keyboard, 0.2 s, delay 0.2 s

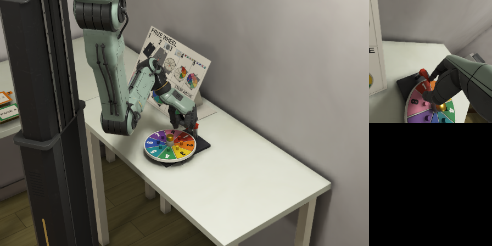R -8 1284 1854, 0 100 0, 94 0 -35, 21, tips 19 28 149, 20 84 151, 8 52 90, -14 48 80. Base. Camera 1367, 0 56 83, 100 0 0

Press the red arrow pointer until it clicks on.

> d1 r6 s3 x1
